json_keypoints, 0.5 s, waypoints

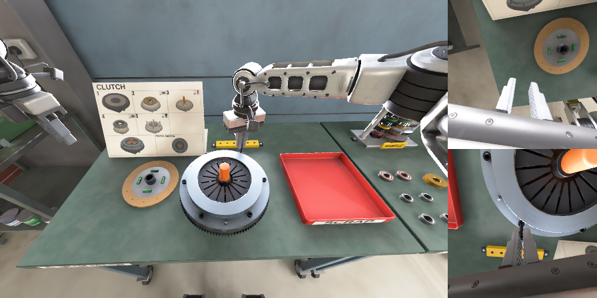R 487 -57 149, 0 0 -100, -34 94 0, 5. L 419 419 233, 0 0 -100, -34 -94 0, 24. Base. Head 0 45. Camera 121 0 490, 71 0 -71, 0 -100 0
{"right": {"points": [486.8, -57.0, 268.6, 491.3, -68.5, 148.5, 482.6, -44.7, 148.6]}, "left": {"points": [419.6, 419.4, 352.6, 411.7, 398.7, 232.7, 426.6, 439.7, 232.5]}, "base": [0.0, 0.0, 0.000], "head": [0.001, 0.786]}

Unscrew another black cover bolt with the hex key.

{"right": {"points": [485.4, -62.8, 267.5, 478.4, -69.5, 147.5, 493.3, -55.7, 147.5]}, "left": {"points": [419.6, 419.6, 352.6, 411.6, 398.8, 232.6, 426.6, 439.9, 232.5]}}
